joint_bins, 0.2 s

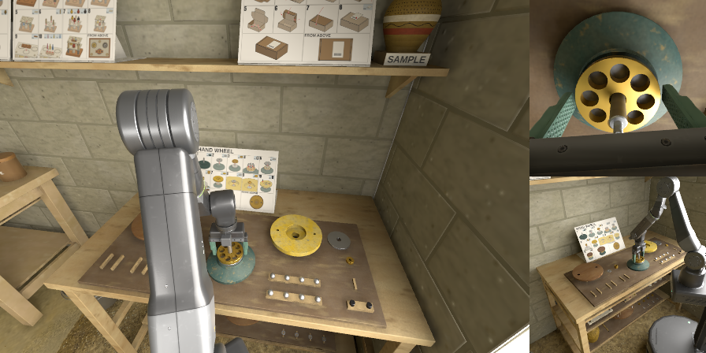R joints 21 39 104 0 38 9, 419 -211 76, 0 0 -100, -51 -86 0, 101. Torso joints 468. Base. Camera -92 -47 730, 72 -44 -54, -52 -85 0

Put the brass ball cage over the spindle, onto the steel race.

128 128 128 128 128 128 245 128 128 128 128
